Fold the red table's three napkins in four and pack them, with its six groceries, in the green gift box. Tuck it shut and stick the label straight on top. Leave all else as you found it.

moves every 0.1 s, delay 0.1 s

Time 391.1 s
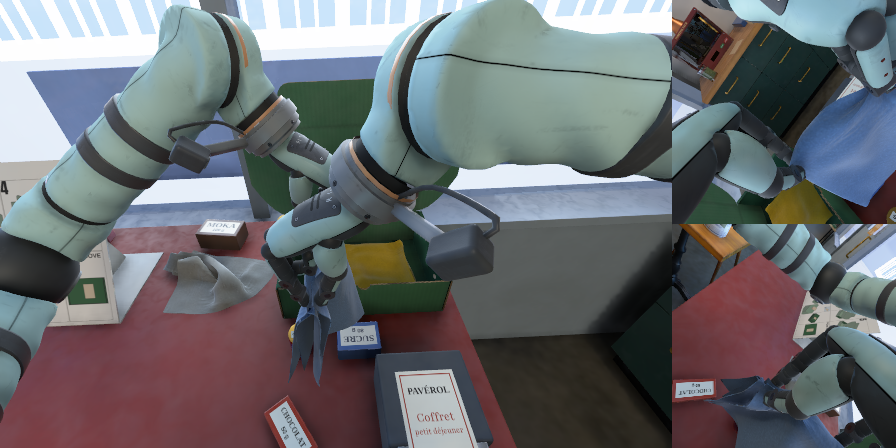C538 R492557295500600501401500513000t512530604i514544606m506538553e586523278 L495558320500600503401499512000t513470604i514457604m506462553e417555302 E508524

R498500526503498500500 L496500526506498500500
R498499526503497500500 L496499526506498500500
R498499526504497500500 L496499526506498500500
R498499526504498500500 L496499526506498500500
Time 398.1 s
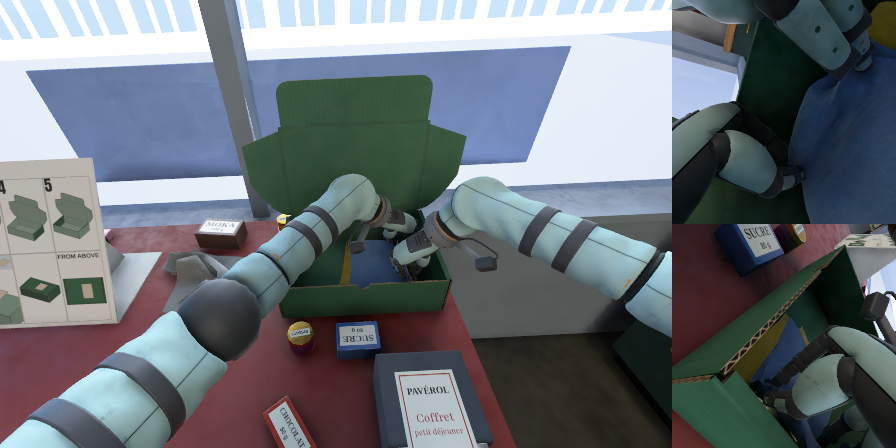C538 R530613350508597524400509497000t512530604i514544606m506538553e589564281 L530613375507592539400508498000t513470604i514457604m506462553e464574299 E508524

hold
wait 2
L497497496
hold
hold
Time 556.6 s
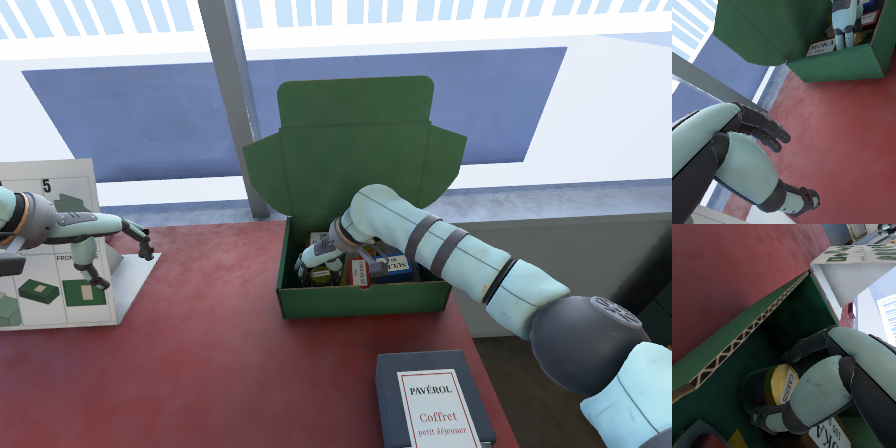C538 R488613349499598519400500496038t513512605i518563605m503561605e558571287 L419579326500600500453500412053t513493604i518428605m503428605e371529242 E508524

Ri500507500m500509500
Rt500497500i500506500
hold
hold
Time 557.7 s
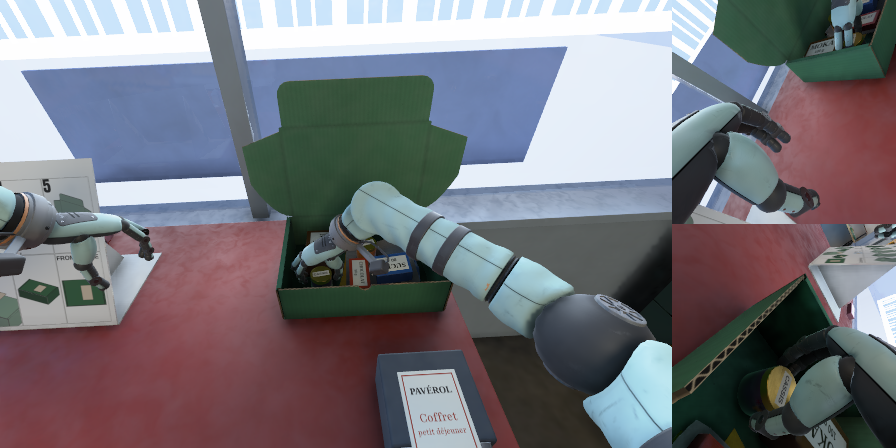C538 R488611348499598519400500496050t512508605i518570605m503570605e559570288 L419579326500600500453500412053t513493604i518428605m503428605e371529242 E508524

R501480497
R501479497
R501478498
R500477498500501500500
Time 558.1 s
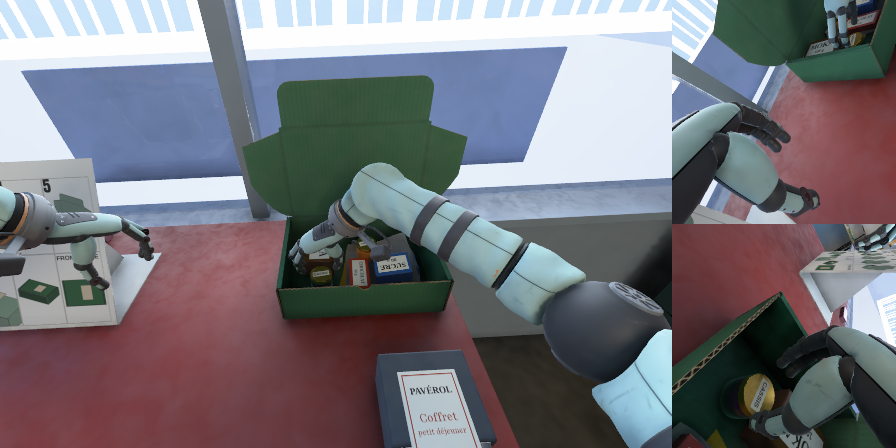C538 R489603348499598519400500496050t512508605i518570605m503570605e560566288 L419579326500600500453500412053t513493604i518428605m503428605e371529242 E508524

R499476498501502501500e501486502
R498476499501504503500
R494476500502506504500
R488475499503507505500
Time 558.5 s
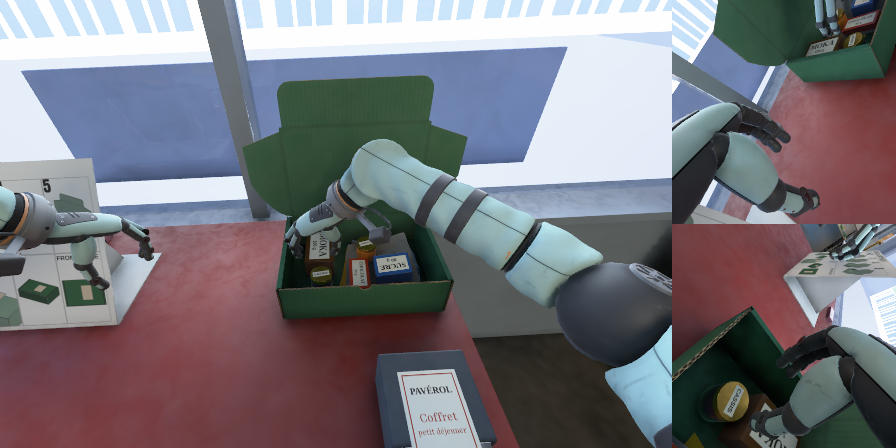C538 R488594348498598520400498500050t512508605i518570605m503570605e562561289 L419579326500600500453500412053t513493604i518428605m503428605e371529242 E508524

R484473500503507506500
R482473501502507506500
R484478500502506505500
R488484499502504504500
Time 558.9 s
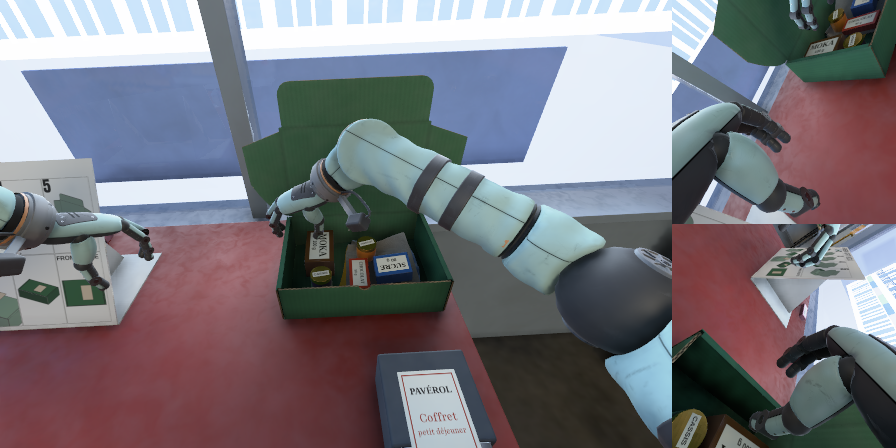C538 R480582349492597524401489511050t512508605i518570605m503570605e560556290 L419579326500600500453500412053t513493604i518428605m503428605e371529242 E508524

R494490499501502502500
hold
hold
hold
hold
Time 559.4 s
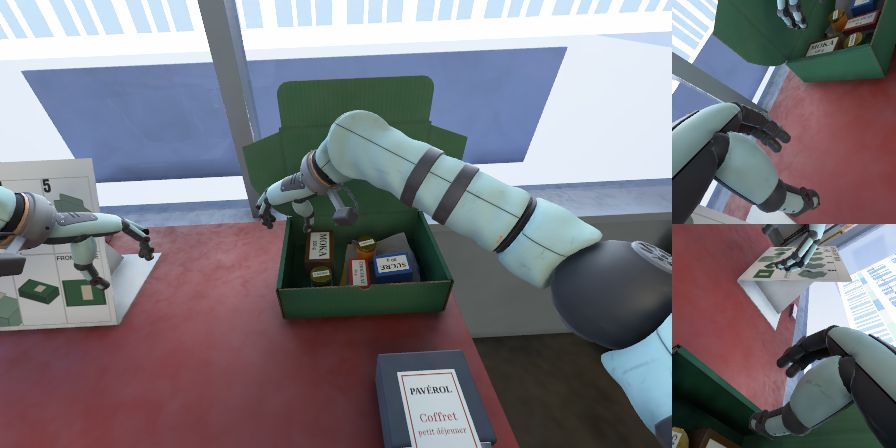C538 R477579349491596526402487514050t512508605i518570605m503570605e558555290 L419579326500600500453500412053t513493604i518428605m503428605e371529242 E508524

R499499499498503501500t500502500i500498500m500499500 L501496498
R496498499495505502500t500505500i500497500m500498500 L501493498
R493498499491508503500t500502500i500498500 L501490497
R490499498489510503500t500506500i500496500m500497500 L502489497
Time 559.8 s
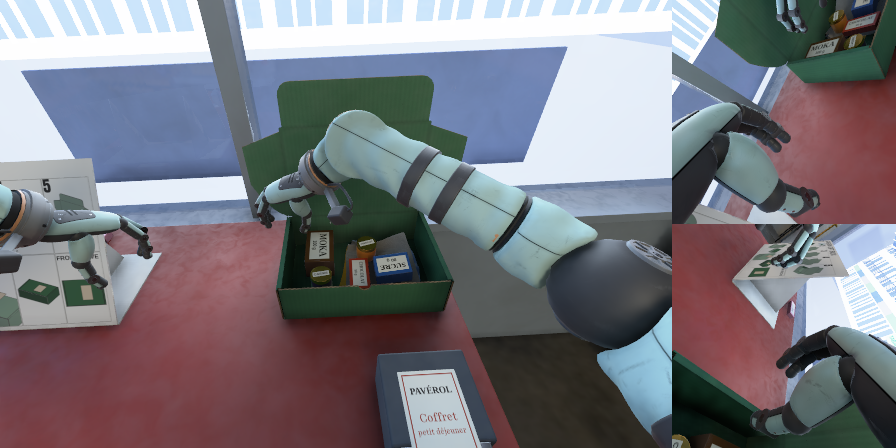C538 R476579349490597521403486520046t513510605i518569605m503569605e557554290 L419578326500600500453500412053t513493604i518428605m503428605e371529242 E508524

R490499498488511503500t500499500i500501500m501500500 L502488497
R490498499488511504500i500501500 L502487497
R490498499488511504500m500501500 L502487497
R490499498488511504500 L502487497
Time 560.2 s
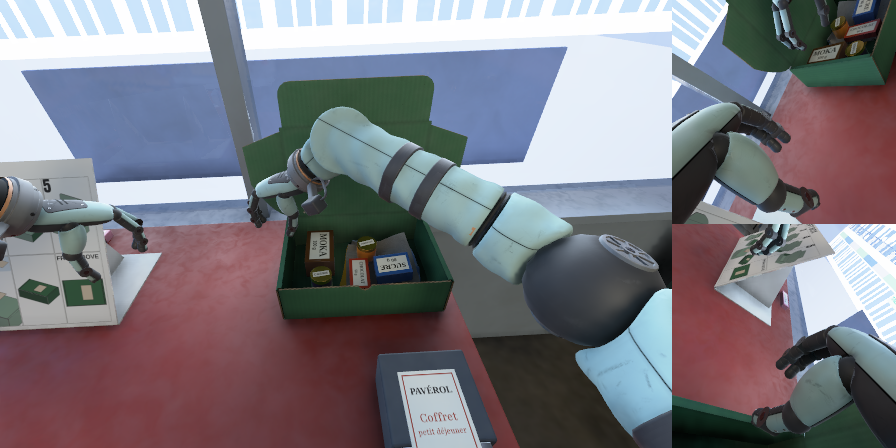C538 R471579349487599504409486539045t512511605i518568605m504568605e551552290 L420573325500600500453500412053t513493604i518428605m503428605e371529241 E508524

R490500498488511504500 L502488497
R490499499488511503500 L502488497
R490499498488511503500 L502487497
R490499498489511504500 L502487497
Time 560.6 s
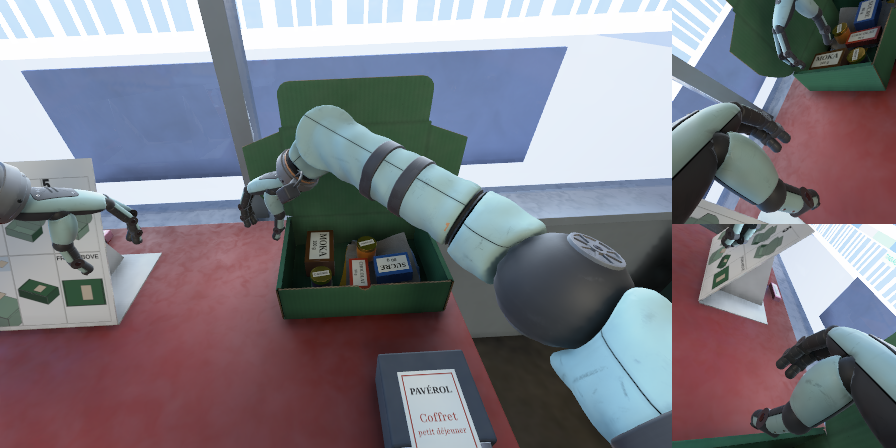C538 R466580348482598490416490554046t512510605i518569605m503568605e544551289 L420569324500600500453500412053t513493604i518428605m503428605e371528241 E508524

R491499498490511506500 L502487497
R491499497491511507500 L502487497
R491500497492512508500 L502488497
R491500497493512509500 L502488496
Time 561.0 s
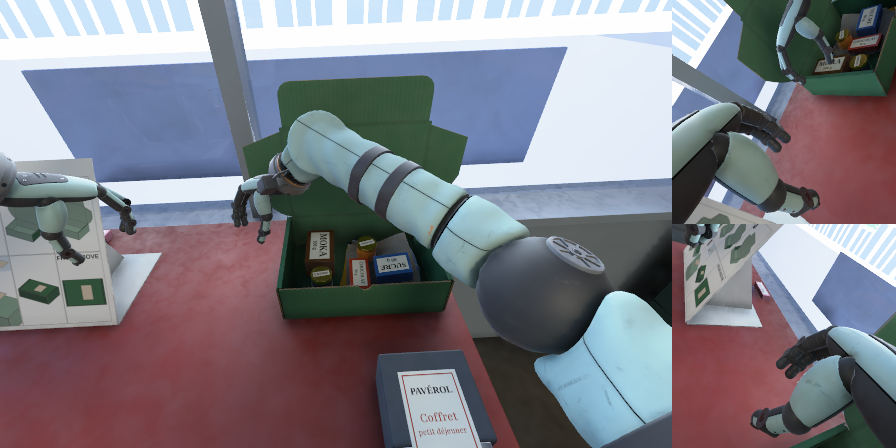C538 R460580348470592477429494570046t512510605i518569605m503568605e540551288 L421564323500600500453500412053t513493604i518428605m503428605e371528241 E508524

R492500497493512509500e506504501 L502487497
R492500497493512509500 L502487497
R491500497493512509500 L502488497
R490500497493513509500 L502487497
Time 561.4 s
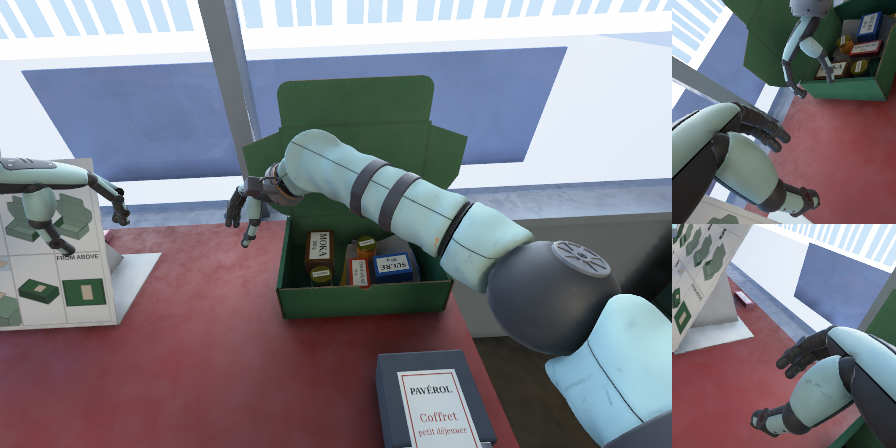C538 R455581347453584474444494583046t512510605i518569605m503568605e543553288 L421559322500600500453500412053t513493604i518428605m503428605e371528241 E508524

R491501497493513509500 L502487497
R491501496493512509500 L502488497
R491501496493512510500 L502487497
R491501496493512509500 L502488497
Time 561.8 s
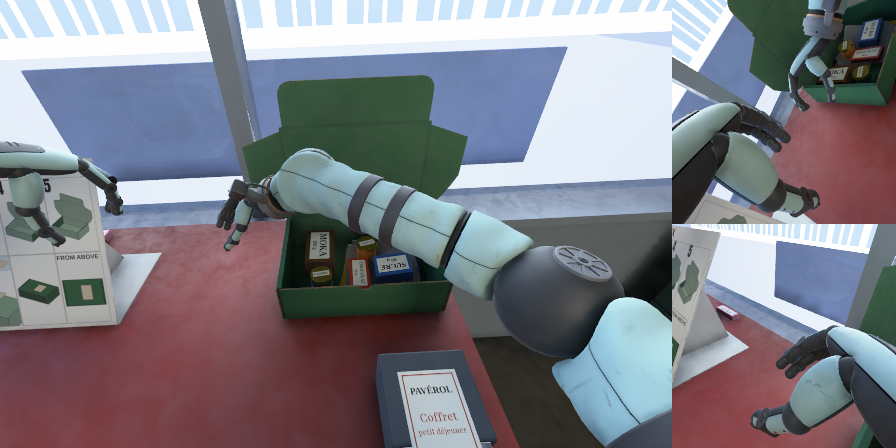C538 R450581346437574476462497592046t512510605i518569605m503568605e545555289 L422554321500600500453500412053t513493604i518428605m503428605e371527241 E508524

R493500497494509507500 L501490497
R495499497496506505500 L501492498
R498499497498504503500 L501495498
R500498498
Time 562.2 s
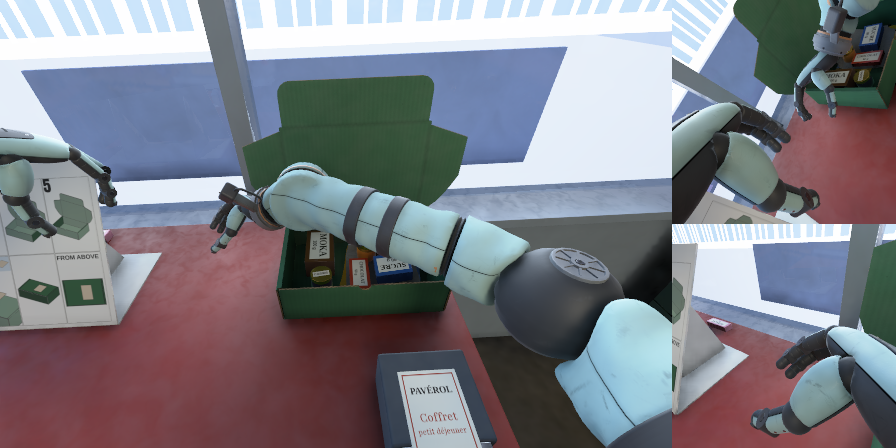C538 R447582346428566479474502596046t512510605i518569605m503568605e545555289 L422551321500600500453500412053t513493604i518428605m503428605e372527242 E508524

hold
L501498499
E498500
E483503
E455509
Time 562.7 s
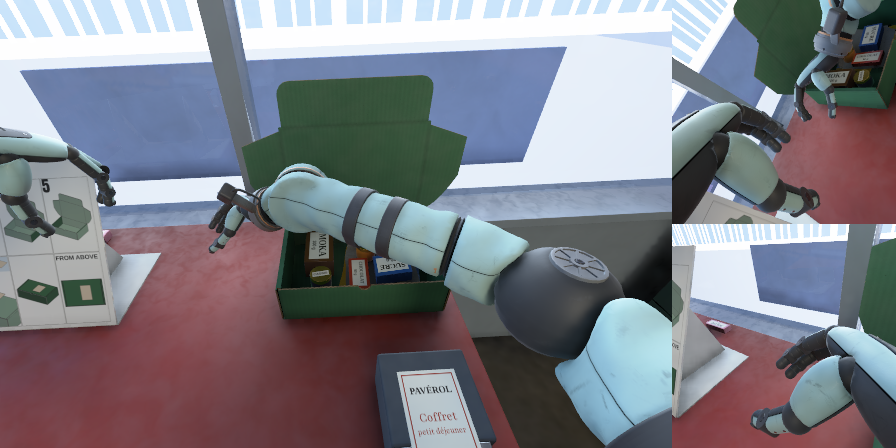C538 R446582346427565479474502596046t512510605i518569605m503568605e545555289 L421550321500600500453500411053t513493604i518428605m503428605e371527241 E508524

E421516
E392523
E373527
E368528
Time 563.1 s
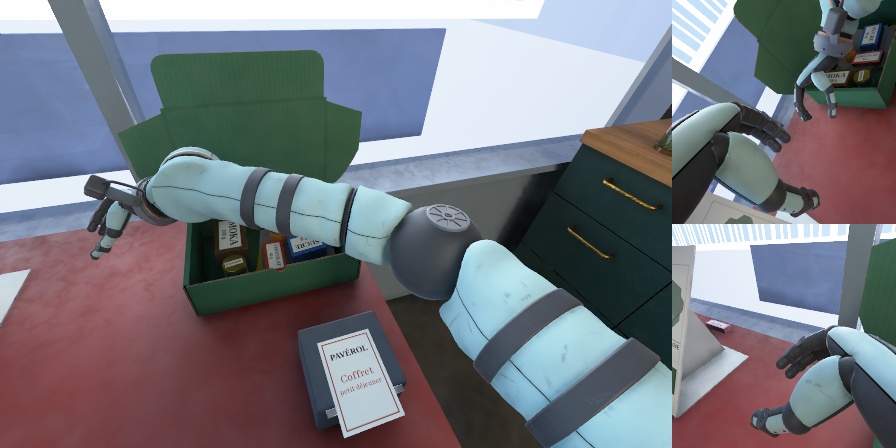C542 R409580322438565456443502582046t512510605i518569605m503568605e522554301 L395549290500600500485500401053t513493604i518428605m503428605e374526199 E488528

E379525
E404520
E439513
hold
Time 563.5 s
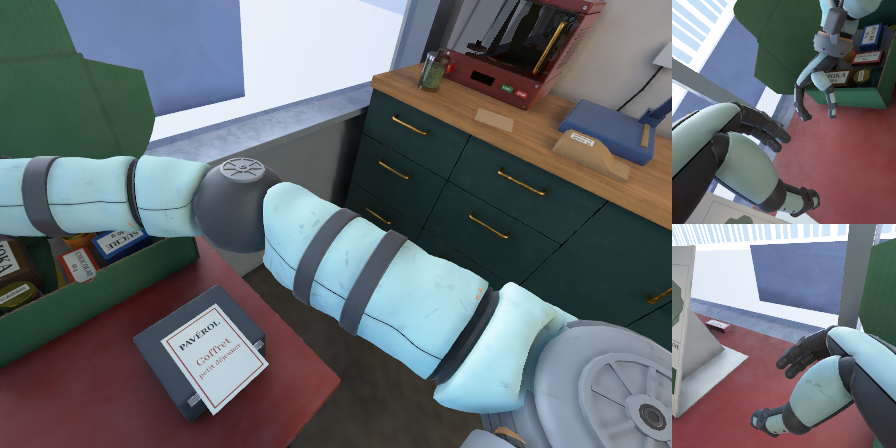C544 R377580273464565434413502549046t512510605i518569605m503568605e487553304 L377548238500600500530500405053t513493604i518428605m503428605e398525147 E461534

hold
hold
hold
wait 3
R503498501
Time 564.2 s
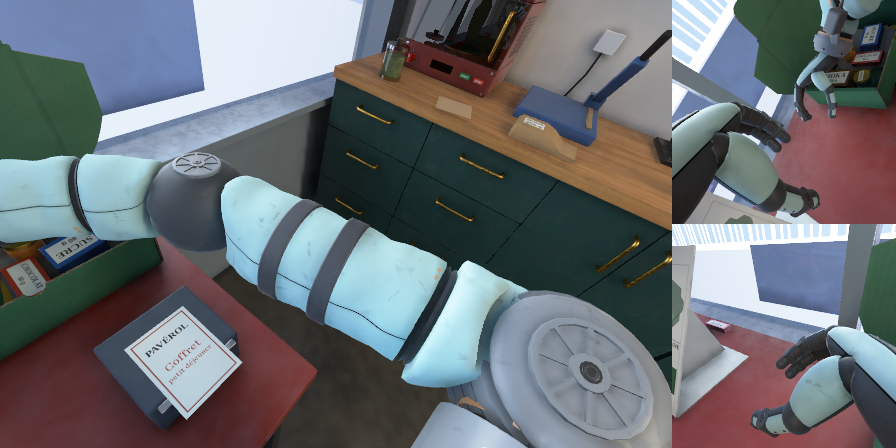C545 R372580260471565430408502540046t512510605i518569605m503568605e478553302 L377548225500600500540500408053t513493604i518428605m503428605e408525137 E455535

B500500501
R503498503 B500500502
R504498504500501500500 B500501503
R505498504 B501501504
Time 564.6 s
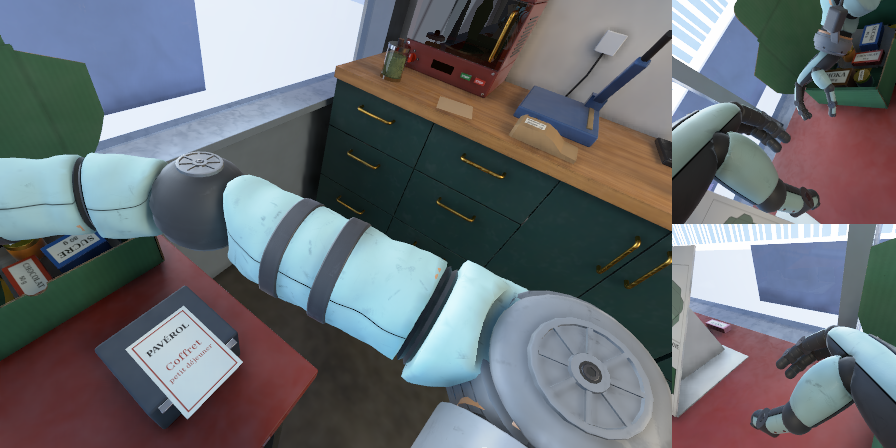C545 R373579261471565430408502540046t512510605i518569605m503568605e479553303 L377548225500600500540500408053t513493604i518428605m503428605e407525137 E455535

R505498505500501500500 B501501505
R506499506500501500500 B500501506
R507498508500502500500 B500502507
R507497508 B501502508
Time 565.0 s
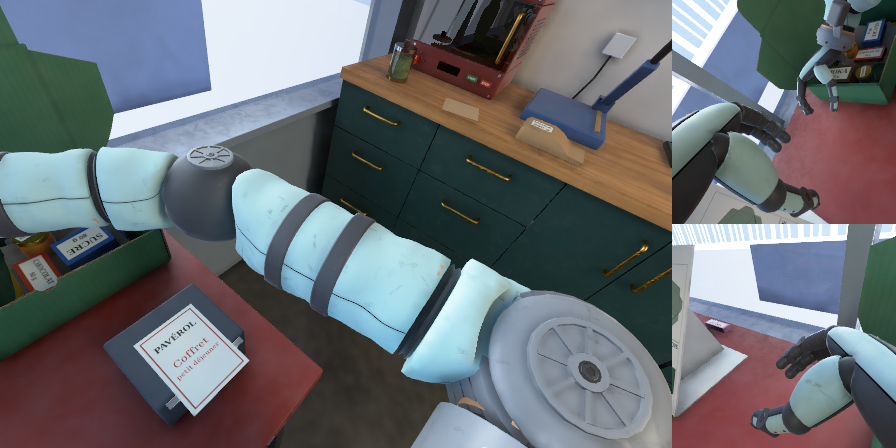C545 R375580264470565431409502542046t512510605i518569605m503568605e481553306 L377548225500600500540500408053t513493604i518428605m503428605e408525137 E455535

R507498509500502500500 B501502509
R508499510500502500500 B501502510
R509498511500502500500 B501502510
R510498512500502500500e507496510 B501502511
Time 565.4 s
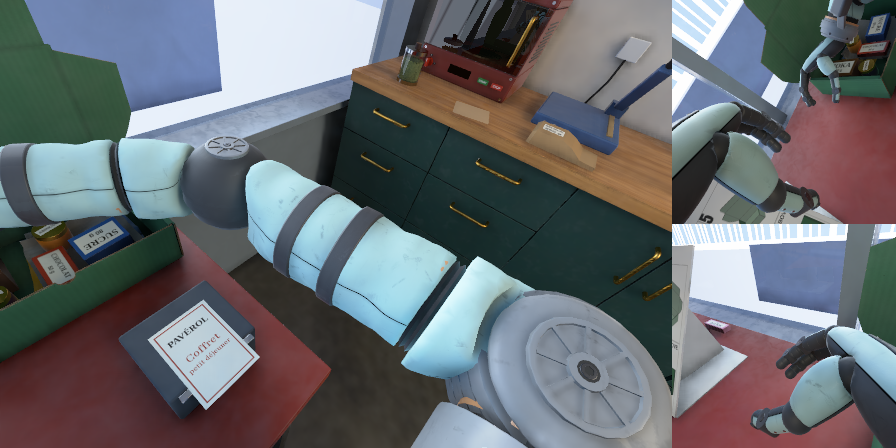C545 R377579268468565432410502544046t512510605i518569605m503568605e484552310 L377548225500600500540500408053t513493604i518428605m503428605e407525138 E455535

R511499513500502500500 B501503512
R511498513500502500500 B501503513
R511498514500503500500 B501503514
R513498516500503500500 B501503515
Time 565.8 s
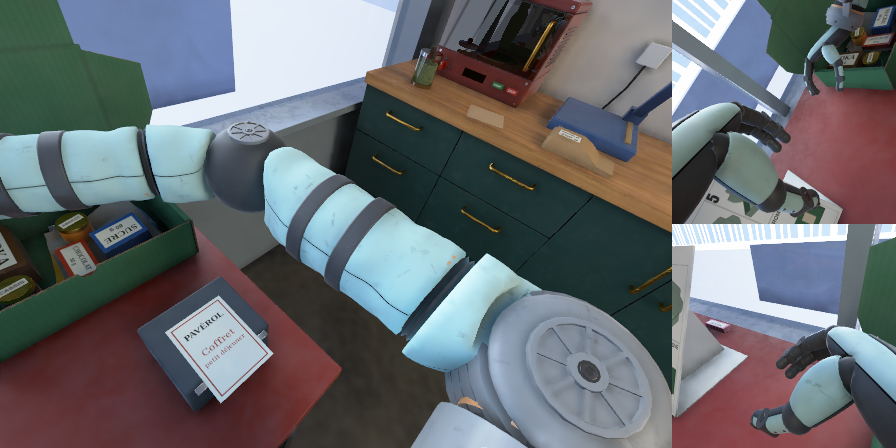C545 R381579274465565433412502548046t512510605i518569605m503568605e488550315 L377548225500600500540500408053t513493604i518428605m503428605e407525138 E455535

R514498516500503500500 B502504515
R514499516500503500500 B502504516
R514499517500503500500 B501504517
R515498517500503500500 B501504518
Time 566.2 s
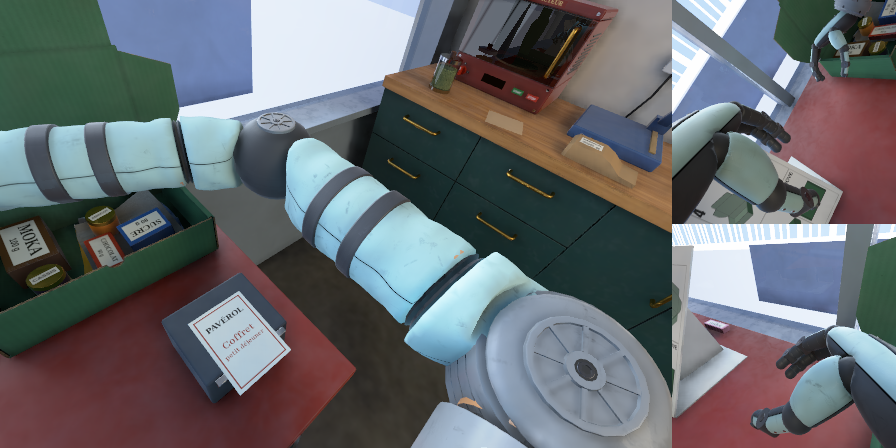C545 R386580281462565435414502552046t512510605i518569605m503568605e494550321 L377548225500600500540500408053t513493604i518428605m503428605e407525138 E455535

R517497517500504500500 B502504518
R517499518500504500500e515496512 B502504519
R517500519500503500500 B501504519
R518499519500503500500 B501504520
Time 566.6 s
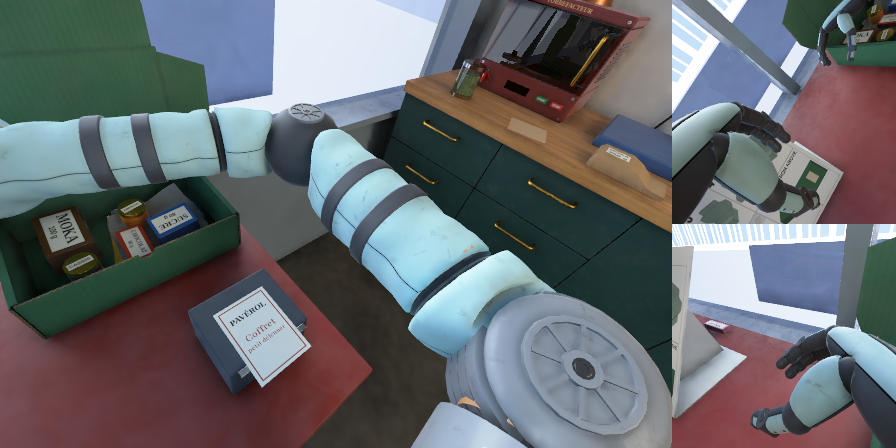C545 R392579290458565437418502557046t512510605i518569605m503568605e501548327 L377548225500600500540500408053t513493604i518428605m503428605e407525138 E455535

R519498518500504500500 B502505521
R520498519500504500500 B502505521
R520499520500504500500 B502505521
R521499520500504500500 B502505522
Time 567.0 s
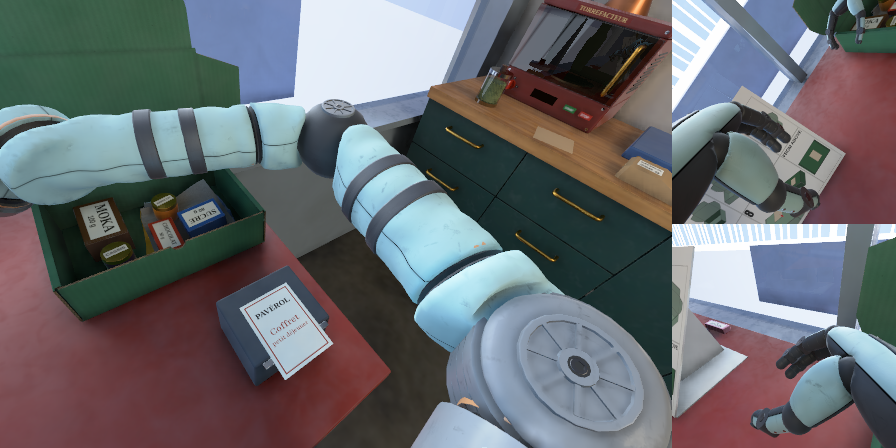C545 R400579299454565440421502562046t512510605i518569605m503568605e510548332 L377548225500600500540500408053t513493604i518428605m503428605e407525138 E455535

R522498519500505500500 B502505523
R523498519500505500500 B502505523
R524498519500504500500e523495508 B502505523
R524499520500504500500 B502505524
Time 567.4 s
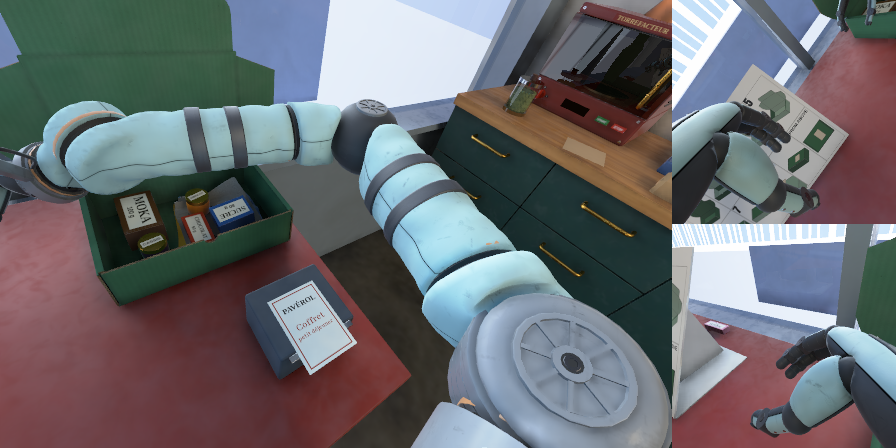C545 R409579308450565443426501567046t512510605i518569605m503568605e520548337 L377548225500600500540500408053t513493604i518428605m503428605e407525138 E455535

R524499520500505500500 B502505524
R525499519500505499500 B502506524
R525499518500504499500 B502506524
R526499518500504500500 B502505524
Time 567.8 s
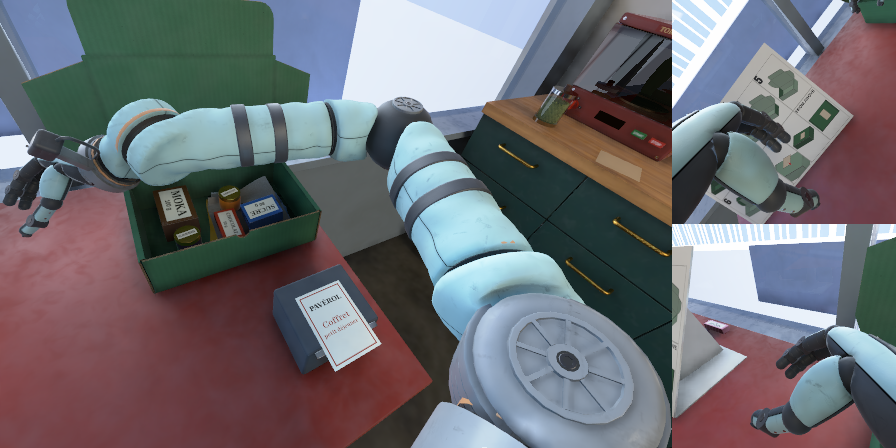C545 R418579316446565447431502572046t512510605i518569605m503568605e530547340 L377548225500600500540500408053t513493604i518428605m503428605e407525137 E455535

R526498518500505500500 B502505525
R527498518500505500500 B502506525
R527499517500505500500 B502506525
R528499517500505500500 B502505525
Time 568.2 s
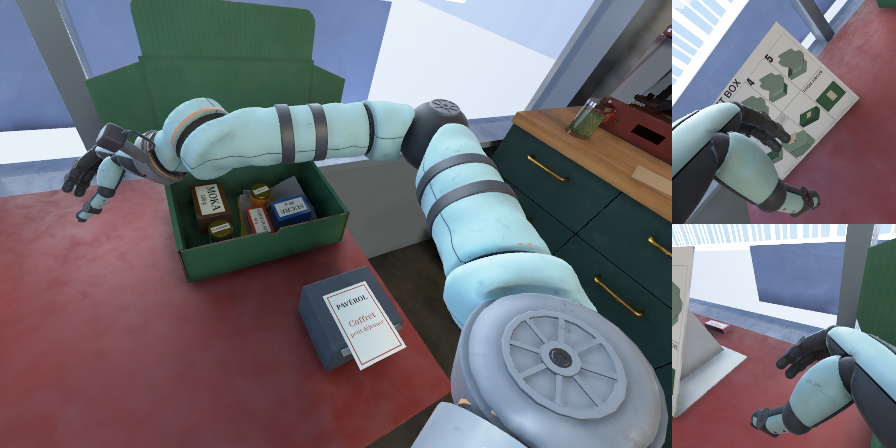C545 R430579325442565451437501578046t512510605i518569605m503568605e544546341 L377548225500600500540500408053t513493604i518428605m503428605e407525138 E455535

R528498516500505500500 B502505525
R528499516500505500500 B503506524
R528499515500504500500e526492496 B503506524
R528499514500504500500e524489494 B502505525
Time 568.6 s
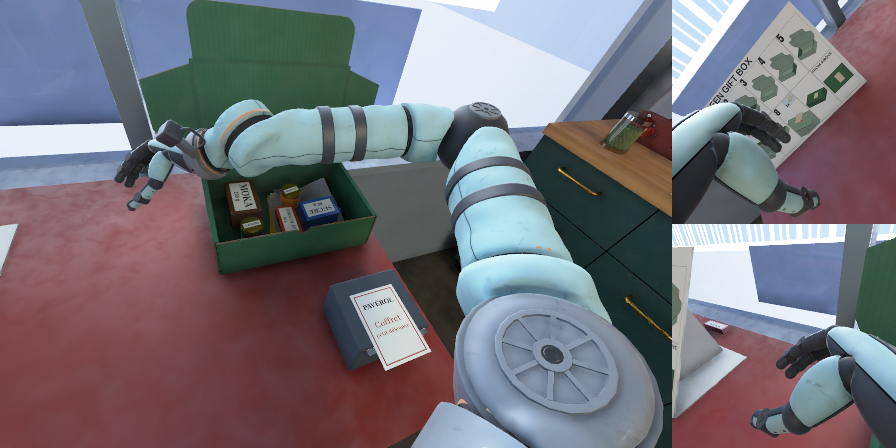C545 R442579332438565456443501582046t512510605i518569605m503568605e556544340 L376548225500600500540500408053t513493604i518428605m503428605e407525138 E455535

R528498513500505500500e525491493 B502505525
R530498513500505500500e525493492 B502506524
R529499513500505500500 B502506524
R527499512500505499500 B502505524
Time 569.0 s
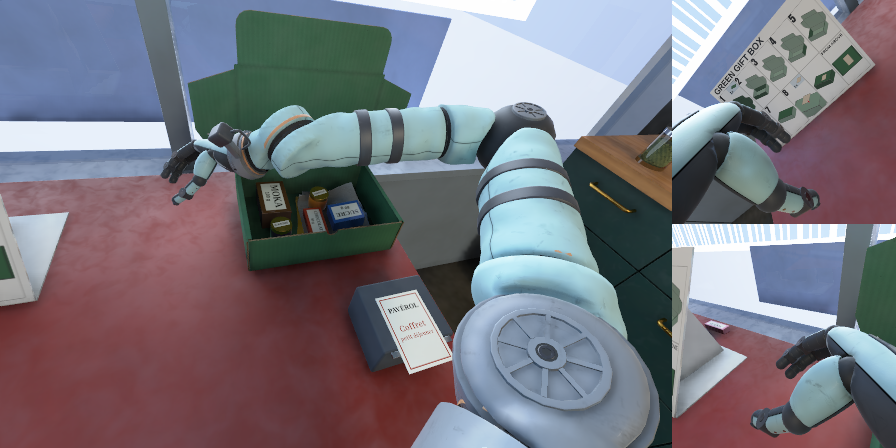C544 R454580339435565461449501586046t512510605i518569605m503568605e568541337 L376549225500600500540500408053t513493604i518428605m503428605e407525138 E455535

R527500511500504499500 B502505523
R528499511500504500500 B502505523
R528498510500505500500 B502505523
R528499509500505500500 B502505523
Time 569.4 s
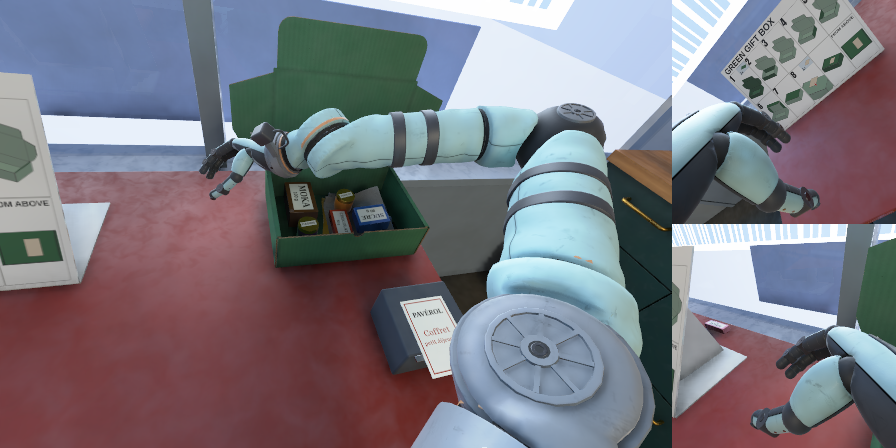C544 R466580345433565466456501590046t512510605i518569605m503568605e579537332 L376549226500600500540500408053t513493604i518428605m503428605e407525138 E455535

R527499508500504500500 B502505522
R526499508500504500500 B502505521
R526499507500504500500 B502505521
R525499507500504500500 B501505520
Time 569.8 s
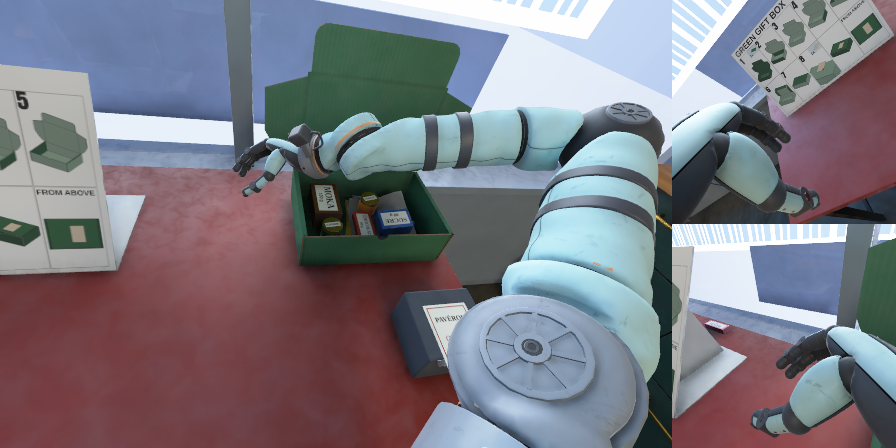C544 R477580349430565470462501592046t512510605i518569605m503568605e587533326 L376549226500600500540500408053t513493604i518428605m503428605e406525138 E455535

R525498506500504500500 B501504520
R525498505500504500500 B502504519
R524499505500503500500 B502504519
R522500505500503499500 B501504518
